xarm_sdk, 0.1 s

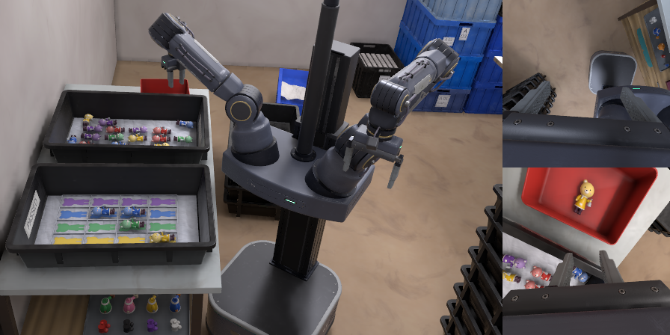R -135 -618 149, -5 -2 -100, -94 33 4, 40. L 300 300 376, 0 0 -100, 0 -100 0, 110. Base. Camera 1458 532 1184, -73 -35 -59, -50 86 9
right.set_servo_cartesian([-135.3, -618.2, 148.6, 178.0, -2.1, -109.3])
right.set_gripper_position(310)
left.set_servo_cartesian([299.7, 299.9, 375.8, -179.9, 0.0, 0.0])
left.set_gripper_position(850)
base.move(0.0, 0.0, 0.0)

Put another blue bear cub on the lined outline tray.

right.set_servo_cartesian([-103.4, -559.2, 149.0, 176.0, -1.4, -93.7])
left.set_servo_cartesian([299.7, 300.0, 375.7, -180.0, 0.0, 0.0])
base.move(-0.2, 0.0, 0.0)
